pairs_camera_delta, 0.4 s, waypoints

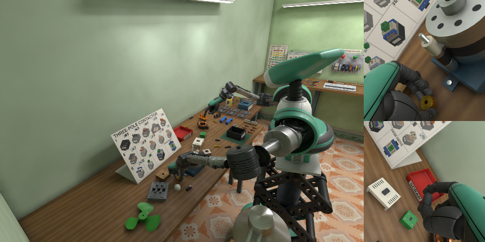R 220 -39 1364, 4 89 45, -99 -2 12, 0, tips 33 78 94, 29 110 121, 5 40 64, -10 37 58, -22 37 55. L -17 310 1088, 1 91 41, 51 35 -79, 18, tips 16 -30 124, 23 -62 125, 7 -63 125, -10 -43 56, -22 -42 51. Base. Camera 1578, -4 -90 -44

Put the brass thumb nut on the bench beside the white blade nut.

R: position x=+1 y=+0 z=+0 thumb thumb_x=+0 thumb_y=+0 thumb_z=+0 index index_x=-1 index_y=-1 index_z=+0 middle middle_x=+0 middle_y=+0 middle_z=+0 ring ring_x=+0 ring_y=+0 ring_z=+0 little little_x=+0 little_y=+0 little_z=+0 | L: position x=+1 y=+0 z=-1 grip=+3 thumb thumb_x=+0 thumb_y=+1 thumb_z=+0 index index_x=+0 index_y=-2 index_z=+0 middle middle_x=+0 middle_y=-2 middle_z=+0 ring ring_x=+0 ring_y=+1 ring_z=+0 little little_x=+0 little_y=+0 little_z=+0 | base forward=+0 left=+1 turn_left=+0.0
